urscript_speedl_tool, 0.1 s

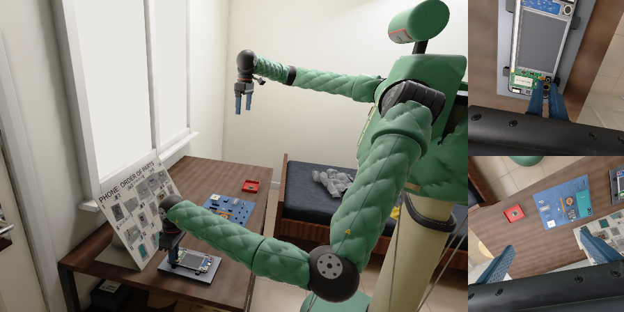R 55 217 1156, 0 100 0, -41 0 -91, 110. L -172 678 717, 0 100 0, -27 0 -96, 10. Camera 720, 2 36 93, 100 -6 0

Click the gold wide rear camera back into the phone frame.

speedl(in_tool([0.004, -0.003, -0.002, 0.00, 0.00, 0.00]), a=5) # right
rq_move(0) # right
speedl(in_tool([0.003, -0.002, -0.003, 0.00, 0.00, 0.00]), a=5) # left
rq_move(255) # left
